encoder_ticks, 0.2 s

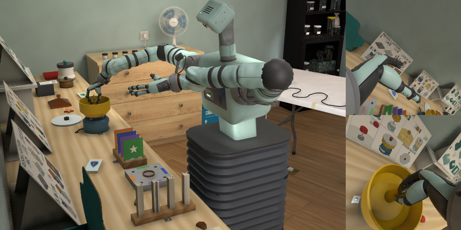R joints 7 95 -11 92 84 -60 62, 460 -590 152, -1 1 -100, 85 -52 -1, 23, tips 13 23 104, 18 58 105, 3 59 106. L joints -63 128 83 137 -164 36 7, 432 83 413, 28 -96 -5, -90 -28 33, 81, tips 13 10 103, 18 -89 104, 3 -89 105. Torso joints 249. Base. Camera 874 1371 783, -37 -86 -34, -92 40 -2
2131,3124,1926,3096,3009,1368,2756,23,13,23,104,18,58,105,3,59,106,1336,3509,2996,3609,187,2461,2124,81,13,10,103,18,-89,104,3,-89,105,249,0,0,2048

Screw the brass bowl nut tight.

2279,3080,1825,3120,2947,1083,3203,8,14,40,99,17,49,102,4,50,103,1338,3508,2996,3611,188,2463,2123,81,13,10,103,18,-89,104,3,-89,105,249,0,0,2048
